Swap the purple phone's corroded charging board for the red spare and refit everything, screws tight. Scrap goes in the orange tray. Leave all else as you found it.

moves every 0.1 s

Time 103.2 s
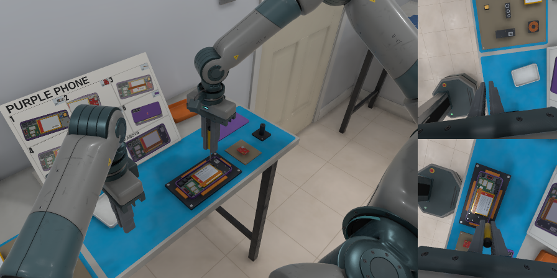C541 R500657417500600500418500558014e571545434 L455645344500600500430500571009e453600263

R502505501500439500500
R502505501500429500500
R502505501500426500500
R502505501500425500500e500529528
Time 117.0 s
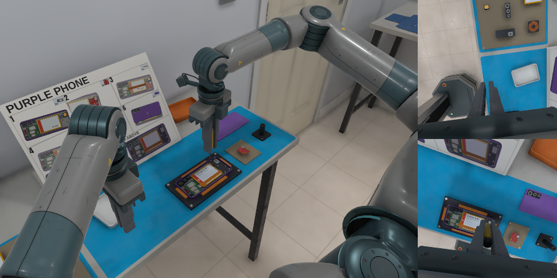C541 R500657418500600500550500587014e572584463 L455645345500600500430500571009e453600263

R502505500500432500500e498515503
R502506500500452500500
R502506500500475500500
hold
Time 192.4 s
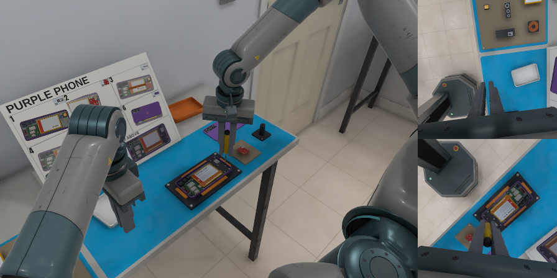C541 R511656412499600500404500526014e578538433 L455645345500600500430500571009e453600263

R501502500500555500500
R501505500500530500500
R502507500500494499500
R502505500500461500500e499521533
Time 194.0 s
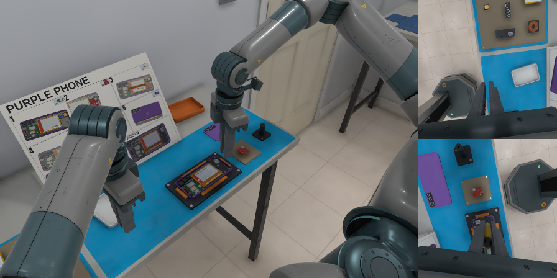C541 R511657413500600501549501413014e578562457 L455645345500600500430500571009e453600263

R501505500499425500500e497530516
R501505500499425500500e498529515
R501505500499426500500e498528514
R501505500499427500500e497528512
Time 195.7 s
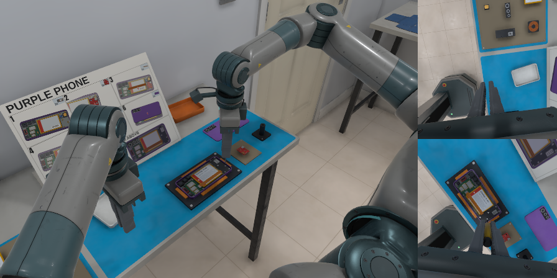C541 R511657413499600501499499600014e576584467 L455645345500600500430500571009e453600263

R501497500499505500500
R501496500499524500500
R502496500500547500500
R502497500500563500500e502485496
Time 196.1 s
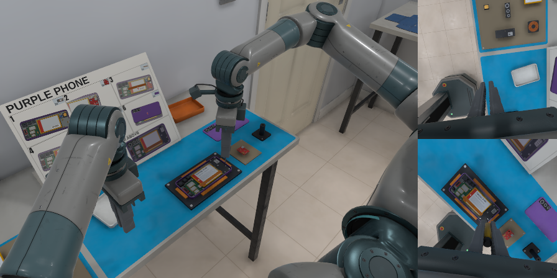C541 R511656413500600500524500597014e577583466 L455645345500600500430500571009e453600263

R502498500500568500500
R501499501500569500500
R501499501500570500500e502483494
R501499501500571501500
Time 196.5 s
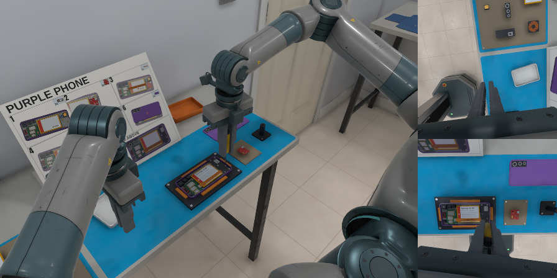C541 R511656413500600500588500547014e577577464 L455645345500600500430500571009e453600263

R502499500500572501500
R502499500500573501500e501480491
R502499500500574500500
R501499500500574500500
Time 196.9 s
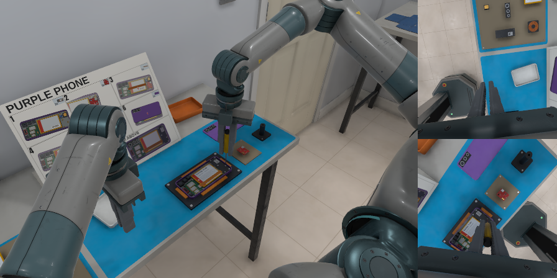C541 R511656413500600500593500462014e578569461 L455645345500600500430500571009e453600263

R501499499500573500500e500478487
R501499500500573501500
R502499500500574501500e501474483
R502499500500574501500
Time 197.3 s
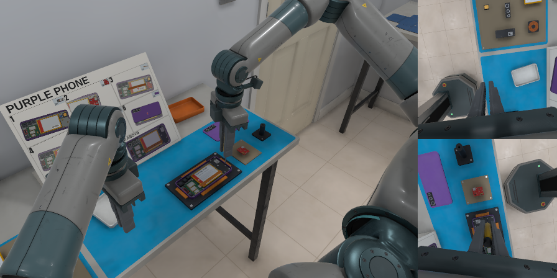C541 R511656413500600500529500404014e579561457 L455645345500600500430500571009e453600263

R502499500500574500500
R501499500500573500500e498475478
R501499500500573500500
R501499500500573500500
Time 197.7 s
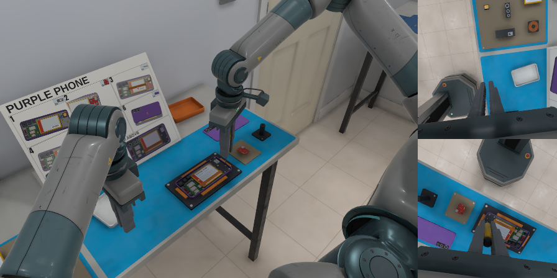C541 R511656413500600500443500418014e579551449 L455645345500600500430500571009e453600263

R501499500500574500500e497474469
R501499500500574500500
R501498500500574500500
R501498500500573500500
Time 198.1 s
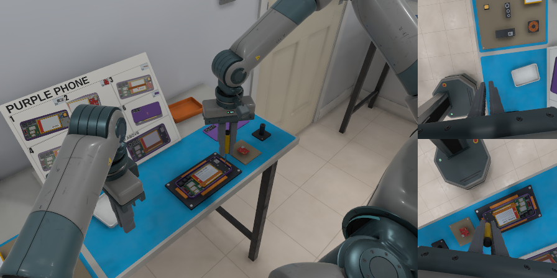C541 R511656412500600500400500493014e578542438 L455645345500600500430500571009e453600263

R501499500500572500500
R501502500500555500500
R501506500501531500500
R502506500500494500500
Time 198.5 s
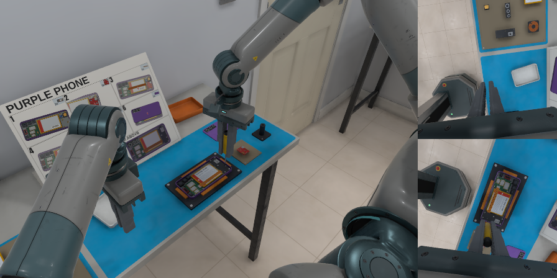C541 R511657412500600500419500558014e576536427 L455645345500600500430500571009e453600263

R502505501500461500500
R502505501500438500500
R502505501500428500500
R502505501499425500500
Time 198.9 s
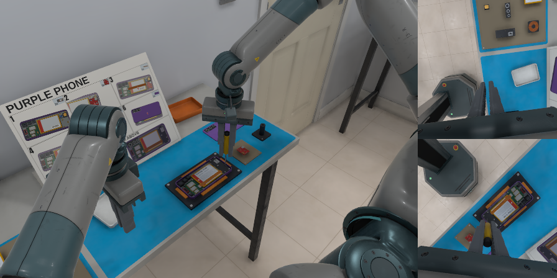C541 R511657412500600501400500505014e577541435 L455645345500600500430500571009e453600263

R502505501499425500500
R502505501499425500500
R501505500499425500500
R501505500499424500500e498532528
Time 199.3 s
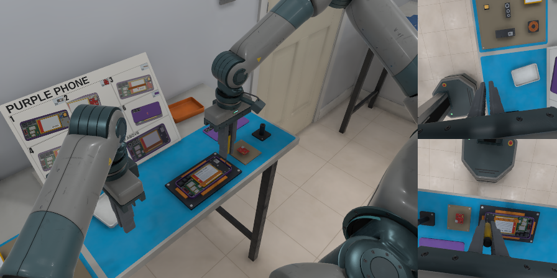C541 R511657412500600500434501425014e578551448 L455645345500600500430500571009e453600263

R501505500499424500500
R501505500499425501500
R501505501499425501500
R501505501499425500500e498532521
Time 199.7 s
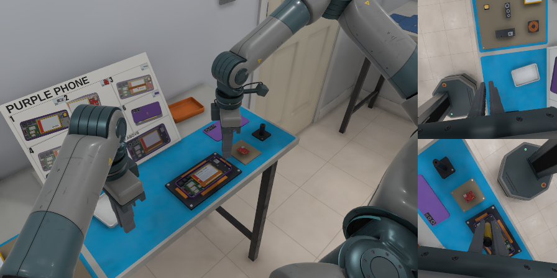C541 R511657413500600501517501402014e578560455 L455645345500600500430500571009e453600263

R501505501499425500500e498530518
R501505500499425500500e497529515
R501505500499424500500e497529514
R501505500499425500500e497528513
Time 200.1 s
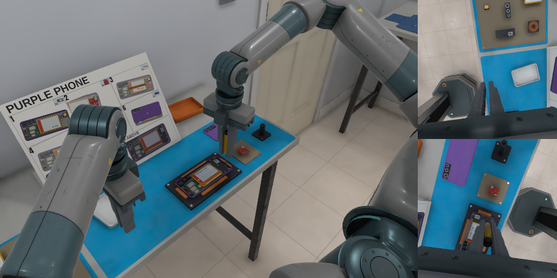C541 R511657413500600501588500452014e578568460 L455645345500600500430500571009e453600263

R501505500499427500500e497527512
R501505500499428500500e497527511
R501505500499428500500e497526510
R501505500499428500500e497526509
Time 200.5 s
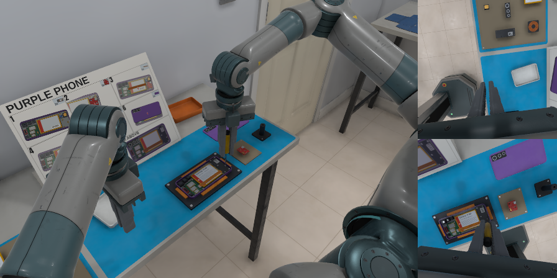C541 R511657413500600501593500536014e577575464 L455645345500600500430500571009e453600263

R501505500499428500500e498523508
R501505499499428500500e498522507
R501505499499428500500
R501505499499437500500
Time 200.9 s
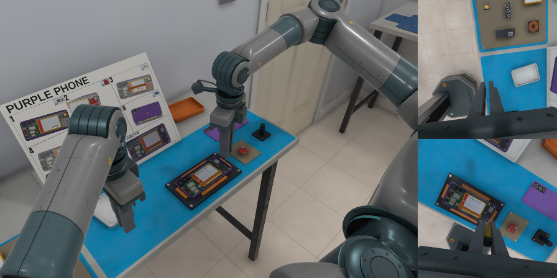C541 R511657413500600501534499594014e577581466 L455645345500600500430500571009e453600263

R501505500499459500500
hold
hold
hold
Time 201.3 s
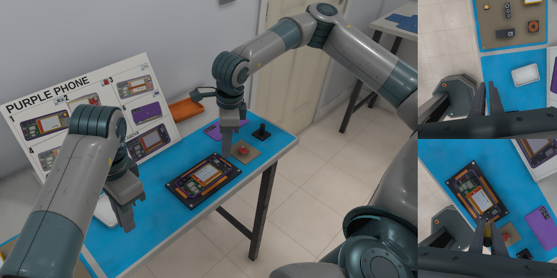C541 R511657413500600500500500600014e576584466 L455645345500600500430500571009e453600263

hold
R501501500499500500500
R502497500499505500500
R502496500499524500500
R502496500500546500500e501487496
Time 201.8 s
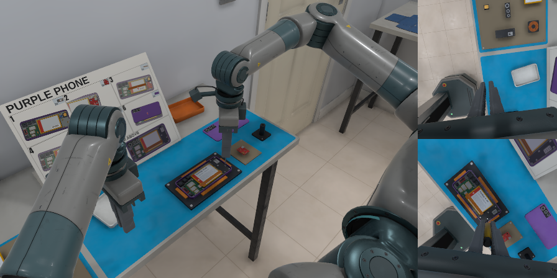C541 R511656413500600500508500600014e577583467 L455645345500600500430500571009e453600263

R501497500500562500500e501484495
R501498500500569500500
R501499500500570500500
R502500501500570500500e502483494
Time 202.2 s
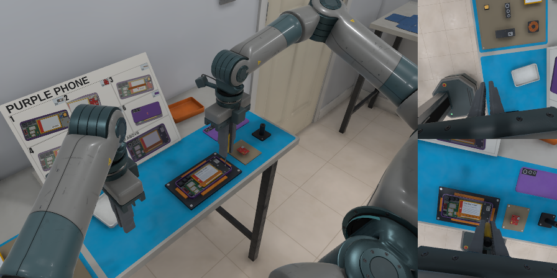C541 R511656413500600500576500565014e577578465 L455645345500600500430500571009e453600263

R501499500500571501500
R502499500500572501500
R502499500500573500500e501480491
R502499500500573500500
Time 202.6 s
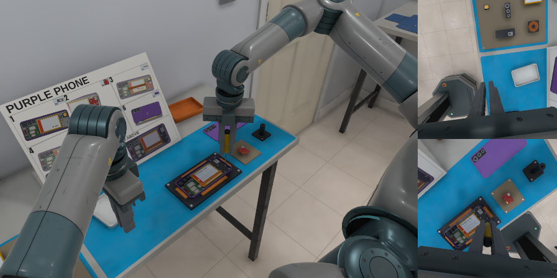C541 R511656413500600500599500484014e578570462 L455645345500600500430500571009e453600263

R501499500500574500500
R501499500500574501500e501478487
R501499500500574501500
R502499500500573500500e500475483
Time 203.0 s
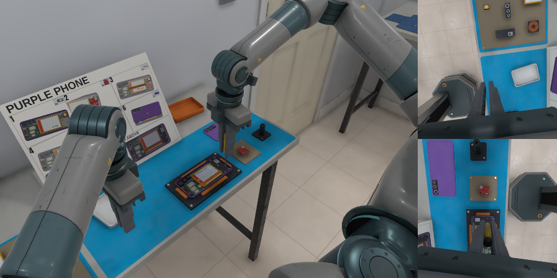C541 R511656413500600500549500413014e579562458 L455645345500600500430500571009e453600263

R502499500500573500500
R501499500500573500500
R501499500500574500500e499474476
R501499500500574500500
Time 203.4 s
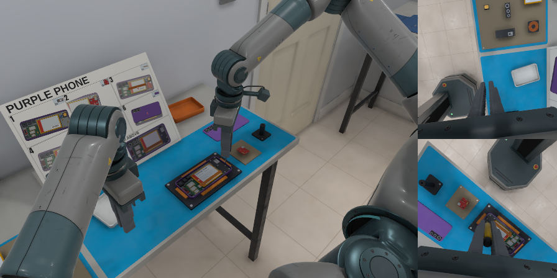C541 R511656413500600500463500407014e579553451 L455645345500600500430500571009e453600263

R502499500500574500500
R502498500500573500500
R502499500500573500500
R501499500500573500500
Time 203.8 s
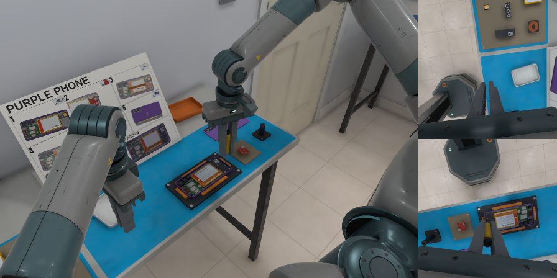C541 R511656413500600499404500471014e578544441 L455645345500600500430500571009e453600263

R501499500501574500500
R501499500501573500500
R501502500500556500500
R501506500
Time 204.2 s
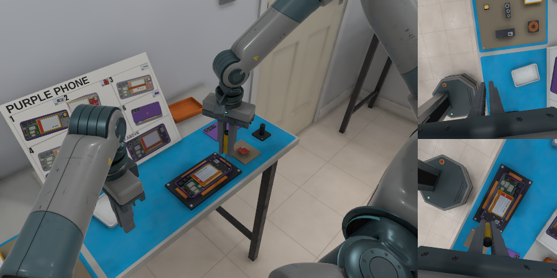C541 R511656412500600500415500552014e577536427 L455645345500600500430500571009e453600263

R501507501500493500500
R502505501500460500500
R502505501500438500500
R502505501500428500500
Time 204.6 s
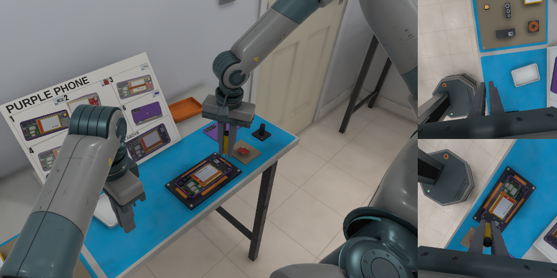C541 R511657412500600500403500526014e577538432 L455645345500600500430500571009e453600263

R502505501500426500500
R501505501499425500500e500530536
R501505501499425500500e499531534
R501505500499424500500
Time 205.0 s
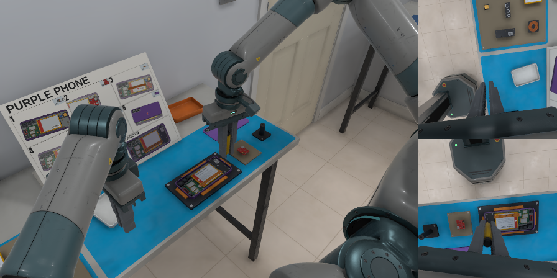C541 R511657412501600500419501442014e578547444 L455645345500600500430500571009e453600263

R501505500499424501500
R501506500499425501500
R501505500499425500500e499533526
R501506500499425500500e498532523
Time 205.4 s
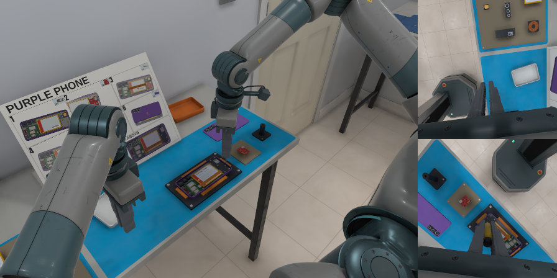C541 R511657413500600501495501400014e578557453 L455645345500600500430500571009e453600263

R501506500499424500500e498531520
R501505500499424500500e498531519
R501505500499425500500e498532518
R501505500499425500500e497531516
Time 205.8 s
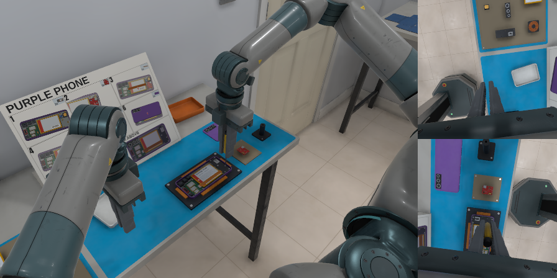C541 R511657413500600501575501434014e578565459 L455645345500600500430500571009e453600263

R501505500499426500500e497529514
R501505500499427500500e497528513
R501505500499428500500e497527511
R501505500499428500500e497526510
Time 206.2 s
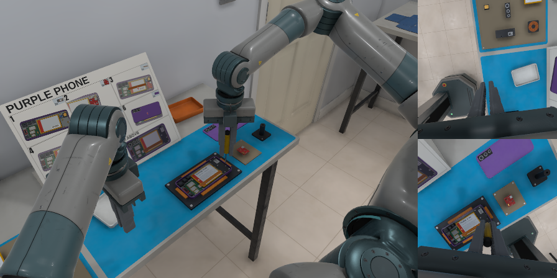C541 R511657413500600501599500515014e577573463 L455645345500600500430500571009e453600263

R501505500499428500500e497524508
R501505500499428499500
R501505500499428500500
R501505500499428500500
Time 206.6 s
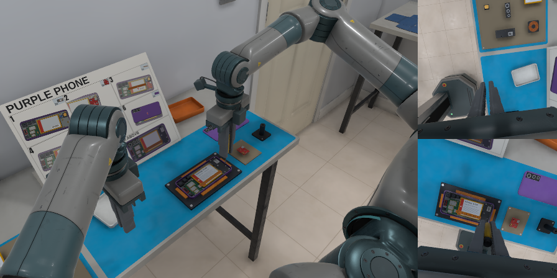C541 R511657413500600501553500585014e577579465 L455645345500600500430500571009e453600263

R501505500499437500500e497520505
R501505500500459500500
hold
R502505500500494500500
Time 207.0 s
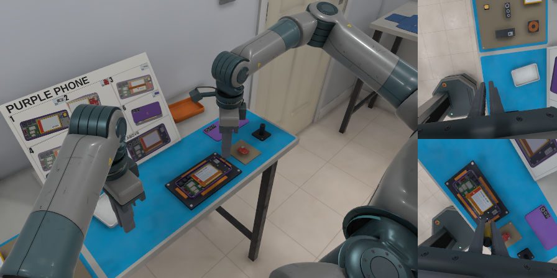C541 R511657413500600500500500600014e576583466 L455645345500600500430500571009e453600263

hold
hold
R502500500
R502496500499503500500
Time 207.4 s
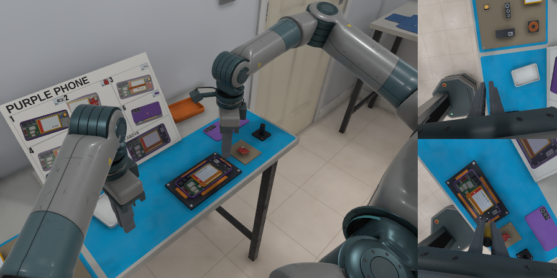C541 R511656413500600500499500600014e576583466 L455645345500600500430500571009e453600263

R502495500499522500500
R501494501500544500500
R502496500500560500500e501484495
R502497500500566500500e501482494
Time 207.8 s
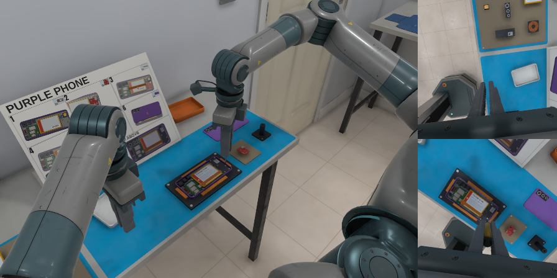C541 R511655413500600500540500592014e577580466 L455645345500600500430500571009e453600263

R502498499500568500500
R502498500500568500500
R503498499500568500500e502482493
R503499499500568501500
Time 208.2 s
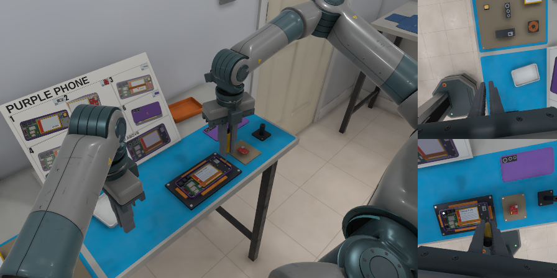C541 R511655412500600500594500533014e578574463 L455645345500600500430500571009e453600263

R503499498500568501500
R503499498500568501500e502479490
R503499498499568500500
R504498498500568500500
